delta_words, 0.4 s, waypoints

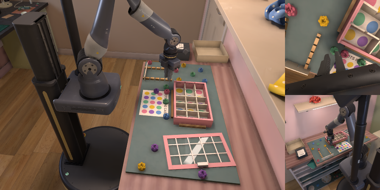R 139 650 893, 0 100 0, 60 0 -80, 16. Base. Camera 734, 0 66 75, 100 0 0

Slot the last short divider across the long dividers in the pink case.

R left 68 away 74 ccw 27 B500500500
